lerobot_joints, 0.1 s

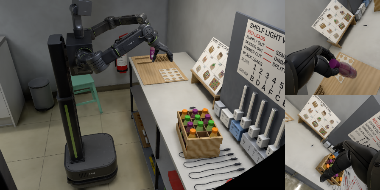R joints 154 72 -127 89 98 -78 14, 500 -443 1252, 0 0 -100, 100 -1 0, 81, tips 13 -10 103, 18 89 104, 3 90 105, -11 90 102, -24 88 86. L joints 102 43 -87 84 87 -66 19, 624 175 1141, 0 0 -100, -91 42 0, 24, tips 12 -21 104, 20 -57 105, 5 -57 105, -9 -35 47, -18 -35 43. Torso joints 744. Base. Camera 101 -1663 1806, 19 83 -52, 97 -23 -1
{"right_j1.pos": 153.6, "right_j2.pos": 71.7, "right_j3.pos": -127.3, "right_j4.pos": 89.0, "right_j5.pos": 98.3, "right_j6.pos": -78.3, "right_j7.pos": 14.1, "right_grip.pos": 100, "right_thumb_x.pos": 12.6, "right_thumb_y.pos": -10.4, "right_thumb_z.pos": 103.3, "right_index_x.pos": 17.7, "right_index_y.pos": 89.0, "right_index_z.pos": 104.3, "right_middle_x.pos": 3.3, "right_middle_y.pos": 89.6, "right_middle_z.pos": 105.3, "right_ring_x.pos": -10.5, "right_ring_y.pos": 89.9, "right_ring_z.pos": 102.2, "right_little_x.pos": -23.6, "right_little_y.pos": 87.9, "right_little_z.pos": 85.8, "left_j1.pos": 102.2, "left_j2.pos": 43.0, "left_j3.pos": -87.5, "left_j4.pos": 84.2, "left_j5.pos": 86.8, "left_j6.pos": -66.3, "left_j7.pos": 18.6, "left_grip.pos": 29, "left_thumb_x.pos": 12.3, "left_thumb_y.pos": -20.5, "left_thumb_z.pos": 104.3, "left_index_x.pos": 19.8, "left_index_y.pos": -56.9, "left_index_z.pos": 105.5, "left_middle_x.pos": 5.2, "left_middle_y.pos": -56.8, "left_middle_z.pos": 105.0, "left_ring_x.pos": -8.7, "left_ring_y.pos": -35.2, "left_ring_z.pos": 47.3, "left_little_x.pos": -18.3, "left_little_y.pos": -34.7, "left_little_z.pos": 42.9, "t1.pos": 743.7, "forward.pos": 0.0, "left.pos": 0.0, "turn_left.pos": 0.0}

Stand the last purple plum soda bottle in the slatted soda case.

{"right_j1.pos": 153.5, "right_j2.pos": 71.8, "right_j3.pos": -127.4, "right_j4.pos": 88.8, "right_j5.pos": 98.3, "right_j6.pos": -78.3, "right_j7.pos": 14.0, "right_grip.pos": 100, "right_thumb_x.pos": 12.5, "right_thumb_y.pos": -10.3, "right_thumb_z.pos": 103.3, "right_index_x.pos": 17.8, "right_index_y.pos": 89.0, "right_index_z.pos": 104.3, "right_middle_x.pos": 3.3, "right_middle_y.pos": 89.6, "right_middle_z.pos": 105.3, "right_ring_x.pos": -10.6, "right_ring_y.pos": 89.9, "right_ring_z.pos": 102.2, "right_little_x.pos": -23.7, "right_little_y.pos": 87.8, "right_little_z.pos": 85.8, "left_j1.pos": 102.3, "left_j2.pos": 42.8, "left_j3.pos": -87.4, "left_j4.pos": 84.1, "left_j5.pos": 86.8, "left_j6.pos": -66.4, "left_j7.pos": 18.5, "left_grip.pos": 11, "left_thumb_x.pos": 13.5, "left_thumb_y.pos": -34.3, "left_thumb_z.pos": 100.7, "left_index_x.pos": 18.8, "left_index_y.pos": -48.8, "left_index_z.pos": 103.4, "left_middle_x.pos": 5.1, "left_middle_y.pos": -51.4, "left_middle_z.pos": 103.2, "left_ring_x.pos": -8.4, "left_ring_y.pos": -34.9, "left_ring_z.pos": 47.5, "left_little_x.pos": -17.9, "left_little_y.pos": -34.7, "left_little_z.pos": 42.8, "t1.pos": 743.8, "forward.pos": 1.2, "left.pos": -2.3, "turn_left.pos": -0.3}
